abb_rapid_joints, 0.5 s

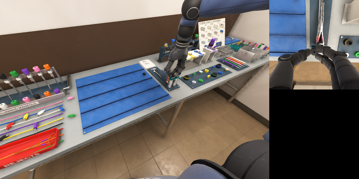R joints 142 54 -139 121 -73 21 -132, 628 -404 121, 0 0 -100, 17 -99 0, 13, tips 0 -21 176, 15 15 178, -15 14 178. Torso joints 602. Base. Head -14 44. Camera 134 -27 537, 69 -17 -70, -24 -97 0
MoveAbsJ [141.9,54.4,-138.9,120.9,-73.0,21.2,-132.5], vmax, fine, tool0;
g_MoveTo 12.7;
Set_thumb [0.0,-20.9,176.3];
Set_index [15.2,15.0,177.8];
Set_middle [-15.2,13.6,178.2];
Set_torso [602.2];
Set_base [0.0,0.0,0.0];
Set_head [-14.1,44.1];

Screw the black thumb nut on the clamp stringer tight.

MoveAbsJ [140.2,55.4,-136.5,120.6,-74.8,20.8,-78.7], vmax, fine, tool0;
g_MoveTo 0.0;
Set_thumb [0.0,-4.9,169.3];
Set_index [15.2,3.0,172.8];
Set_middle [-15.2,-0.4,172.2];
Set_torso [603.2];
Set_base [-0.1,0.0,0.0];
Set_head [-14.0,44.2];
